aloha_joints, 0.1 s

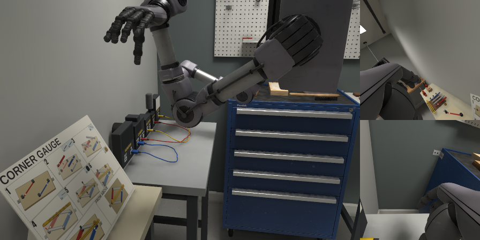R joints 29 21 83 161 100 -80, 582 -435 109, 33 -5 -94, -29 -96 -5, 50, tips 15 2 124, 25 91 126, 5 44 74, -11 40 66, -27 37 59. L joints 48 -5 117 -81 -107 19, 407 406 497, 12 51 -85, -6 -85 -52, 96, tips 15 12 123, 26 -105 124, 5 -106 125, -16 -106 122, -40 -102 103. Torso joints 527. Base. Camera 53 1042 571, 31 -89 -32, -94 -33 0
[0.835, -0.080, 2.050, -1.412, -1.861, 0.338, 1.00, 0.015, 0.012, 0.123, 0.026, -0.105, 0.124, 0.005, -0.106, 0.125, -0.016, -0.106, 0.122, -0.040, -0.102, 0.103, 0.500, 0.361, 1.445, 2.808, 1.752, -1.398, 0.52, 0.015, 0.002, 0.124, 0.025, 0.091, 0.126, 0.005, 0.044, 0.074, -0.011, 0.040, 0.066, -0.027, 0.037, 0.059, 0.527, 0.000, 0.000, 0.000]

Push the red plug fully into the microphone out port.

[0.836, -0.079, 2.049, -1.411, -1.861, 0.339, 1.00, 0.015, 0.012, 0.123, 0.026, -0.105, 0.124, 0.005, -0.106, 0.125, -0.016, -0.106, 0.122, -0.040, -0.102, 0.103, 0.531, 0.341, 1.370, 2.786, 1.709, -1.393, 0.47, 0.015, 0.008, 0.119, 0.024, 0.088, 0.124, 0.005, 0.043, 0.074, -0.012, 0.040, 0.065, -0.027, 0.037, 0.059, 0.527, 0.000, 0.000, 0.000]
